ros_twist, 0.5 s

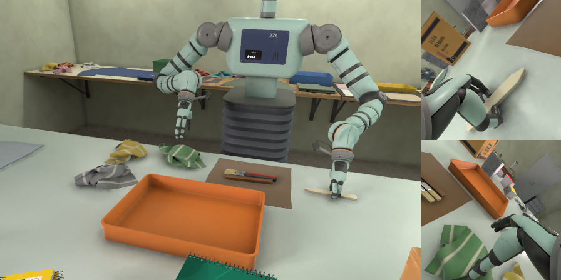R 373 -240 117, 0 -1 -100, 100 0 0, 81, tips 13 -10 103, 18 89 104, 3 90 105. L 465 284 -2, 0 1 -100, -100 3 0, 10, tips 14 -23 90, 15 -54 91, 5 -37 57. Base. Camera 1283 77 470, -90 -22 -37, -25 97 3

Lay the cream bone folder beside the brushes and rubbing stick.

right_twist: {linear: {x: 0.000, y: 0.000, z: 0.000}, angular: {x: 0.00, y: 0.00, z: 0.00}}
right_gripper: {position: 0.081}
right_thumb: {thumb_x: 0.000, thumb_y: 0.000, thumb_z: 0.000}
right_index: {index_x: 0.000, index_y: 0.000, index_z: 0.000}
right_middle: {middle_x: 0.000, middle_y: 0.000, middle_z: 0.000}
left_twist: {linear: {x: -0.001, y: -0.001, z: 0.038}, angular: {x: 0.00, y: 0.00, z: 0.00}}
left_gripper: {position: 0.000}
left_thumb: {thumb_x: 0.000, thumb_y: 0.000, thumb_z: 0.000}
left_index: {index_x: 0.000, index_y: 0.000, index_z: 0.000}
left_middle: {middle_x: 0.000, middle_y: 0.000, middle_z: -0.006}
cmd_vel: {linear: {x: 0.000, y: 0.000}, angular: {z: 0.000}}
